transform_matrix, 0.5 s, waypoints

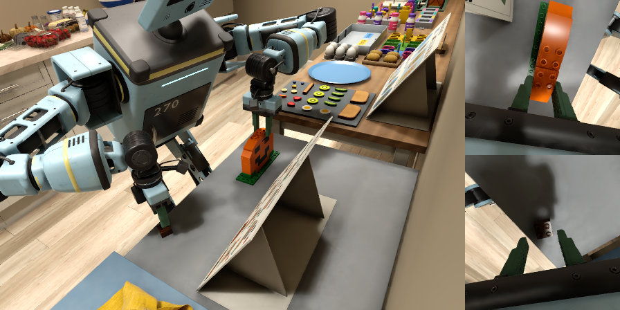R 368 -274 62, 0 1 -100, 98 -19 0, 48. L 357 135 122, -1 -1 -100, -97 -24 1, 31. Base. Camera 945 -501 652, -62 53 -58, 69 72 -8
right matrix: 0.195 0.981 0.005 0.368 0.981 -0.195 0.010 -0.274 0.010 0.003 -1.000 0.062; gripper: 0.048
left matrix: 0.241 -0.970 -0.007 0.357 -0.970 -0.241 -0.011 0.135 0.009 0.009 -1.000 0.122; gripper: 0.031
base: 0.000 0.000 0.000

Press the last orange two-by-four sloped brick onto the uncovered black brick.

right matrix: 0.195 0.981 0.005 0.368 0.981 -0.195 0.009 -0.274 0.010 0.003 -1.000 0.062
left matrix: 0.241 -0.970 -0.007 0.357 -0.970 -0.241 -0.011 0.135 0.009 0.009 -1.000 0.104; gripper: 0.000
